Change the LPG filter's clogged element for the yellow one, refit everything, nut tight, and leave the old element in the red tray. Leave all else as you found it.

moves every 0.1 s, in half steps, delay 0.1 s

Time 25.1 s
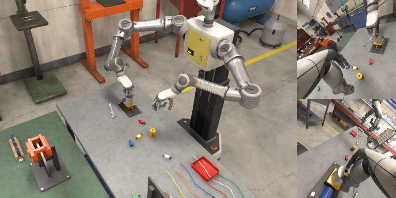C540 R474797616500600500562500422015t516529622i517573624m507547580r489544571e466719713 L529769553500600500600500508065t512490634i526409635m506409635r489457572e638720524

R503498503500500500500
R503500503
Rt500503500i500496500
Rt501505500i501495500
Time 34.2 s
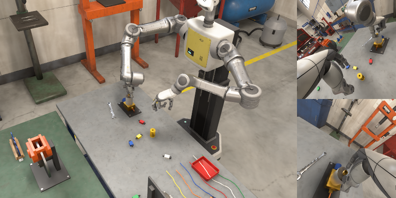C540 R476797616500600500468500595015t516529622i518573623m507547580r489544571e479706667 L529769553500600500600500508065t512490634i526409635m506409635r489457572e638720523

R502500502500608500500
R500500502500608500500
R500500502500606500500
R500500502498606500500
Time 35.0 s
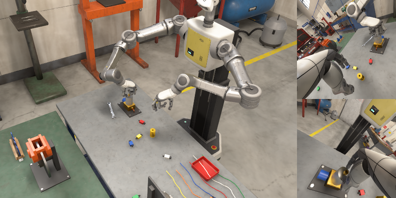C540 R475797616499600501595500532015t516529622i518573623m507547580r489544571e474724680 L529769553500600500600500508065t512490634i526409635m506409635r489457572e638720524

R499498504498608500500
R499498504496608501500
R499498504496596501500e484494597
R501498504496576501500
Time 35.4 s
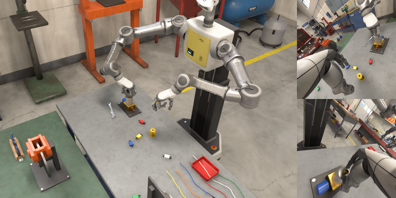C540 R475797616500600502590501456015t516529622i518573623m507547580r489544571e468726701 L529769553500600500600500508065t512490634i526409635m506409635r489457572e638720524

R502498500496548501500
R502498500496522499500
R502498500498504500500
hold
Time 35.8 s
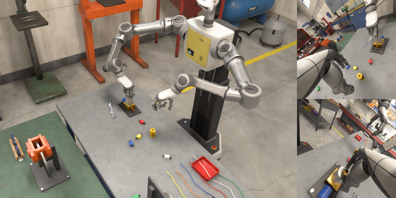C540 R475797616501600500573500431015t516529622i518573623m507547580r489544571e467724711 L529769553500600500600500508065t512490634i526409635m506409635r489457572e638720523

hold
R503500503
Rt500501500i500498500
Rt501505500i501495500
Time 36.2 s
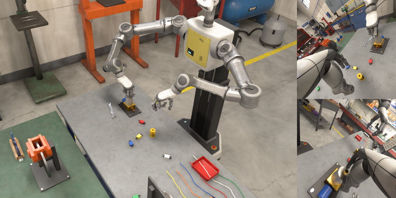C540 R475797616500600500573500432014t516529622i518573623m507547580r489544571e467724711 L529769553500600500600500508065t512490634i526409635m506409635r489457572e638720523

hold
Rt501505500i501495500
Rt501505500i500495500
Ri500495500
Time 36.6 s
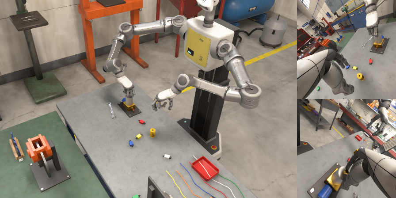C540 R475797616500600500573500432007t517534622i519567624m507547580r489544571e467724711 L529769553500600500600500508065t512490634i526409635m506409635r489457572e638720524

Rt500504500i500495500
Rt501504500i500500499
Rt500501500i500501499
Rt501510496i502489494m500500499r500500499
Rt502520491i504478489m500500496r500500497
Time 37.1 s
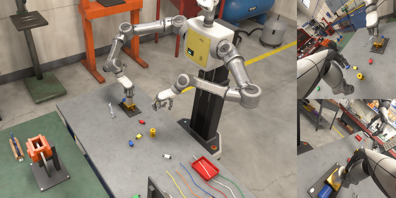C540 R475797616500600500573500432002t518538622i518566623m507547580r489544571e467724711 L529769553500600500600500508065t512490634i526409635m506409635r489457572e638720524

Rt503528485i506471482
R502498502500498500500t503527486i506473483m500500496r500500497
R502498502500478500500t503528486m500500497r500500497
R502498502500454502500t503528486m500500497r500500497
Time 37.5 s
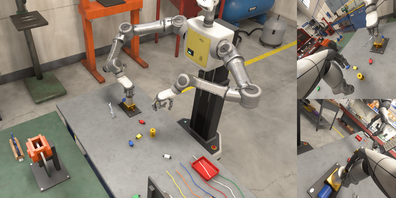C540 R475797616500600500575500434000t518540622i519563623m507547576r489544568e467725711 L529769553500600500600500508065t512490634i526409635m506409635r489457572e638720523

R502498502500424502500t503528486i506473482m500500497r500500497
R504498501500402500500t503528486m500500497r500501497
R504498501502390500500t503527486m500500497r500501497
R505498503502388502500t503528485m500500497r500501497
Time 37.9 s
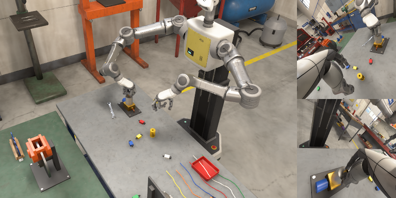C540 R475797616500600500599500486000t518540622i519563623m507547572r489544564e469726698 L529769553500600500600500508065t512490634i526409635m506409635r489457572e638720523

R505498503500388502500t503528485m500501497
R505498505502390500500t503528485r500501498
R503498505502388502500t503528485
R503498507502388502500t504528485m500501499r499502499
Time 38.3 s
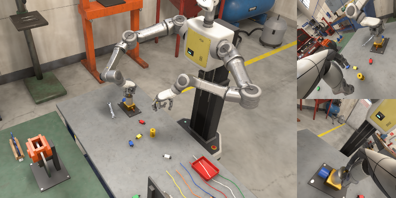C540 R475797616501600500579500562000t518539622i519562623m507548568r489545561e475723677 L529769552500600500600500508065t512490634i526409635m506409635r489457572e638720523

R503498507500388502500t504528485
R503498507500388502500t504529485
R502498509500388502500t504529485
R500498508500388502500t504529485i506474483
